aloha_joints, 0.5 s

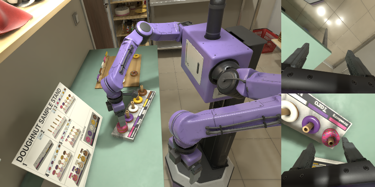R joints 109 -11 60 59 -30 -87 74, 523 104 105, 0 0 -100, -20 98 0, 70. L joints 31 125 146 127 89 89 -172, 334 441 171, 0 0 -100, -34 94 0, 94. Torso joints 778. Base. Camera 472 741 780, -7 -76 -65, -98 18 -10
[0.549, 2.178, 2.543, 2.216, 1.551, 1.555, -2.999, 1.00, 1.906, -0.191, 1.056, 1.035, -0.528, -1.527, 1.298, 0.75, 0.778, 0.000, 0.000, 0.000]

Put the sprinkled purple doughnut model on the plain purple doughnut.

[0.551, 2.180, 2.540, 2.216, 1.553, 1.554, -3.002, 1.00, 2.034, 0.220, 1.015, 1.512, -0.650, -1.418, 1.224, 0.75, 0.778, 0.000, 0.000, 0.000]
